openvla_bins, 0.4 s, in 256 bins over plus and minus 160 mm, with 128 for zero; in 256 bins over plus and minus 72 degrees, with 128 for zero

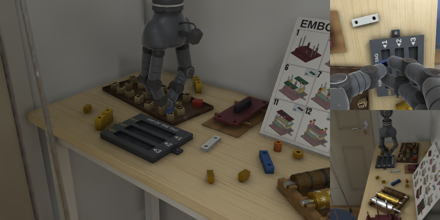R 7 -30 809, 1 90 43, -78 27 -57, 0, tips 0 -9 176, 15 13 179, -15 5 176. Base. Camera 423, -2 -90 -43

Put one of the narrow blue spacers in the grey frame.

129 149 136 128 129 129 1 128 128 128 128 128 128 128 128 128 128 128 128
